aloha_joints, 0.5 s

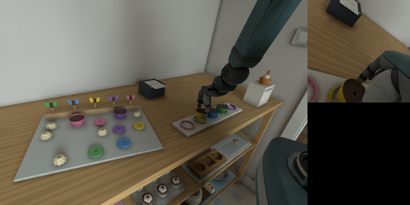R joints 57 25 137 -18 0, 310 -360 881, 0 0 -100, 54 -84 0, 28, tips 15 16 125, 15 72 126, 6 44 65. Torso joints 636. Base. Camera 268 265 1213, 36 -81 -47, -90 -44 7
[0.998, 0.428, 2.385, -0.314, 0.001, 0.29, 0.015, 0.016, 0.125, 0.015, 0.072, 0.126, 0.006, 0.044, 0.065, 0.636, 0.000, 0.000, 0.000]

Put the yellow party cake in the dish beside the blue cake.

[0.998, 0.488, 2.376, -0.369, 0.000, 0.13, 0.015, 0.022, 0.124, 0.015, 0.065, 0.125, 0.006, 0.045, 0.065, 0.636, 0.000, 0.000, 0.000]
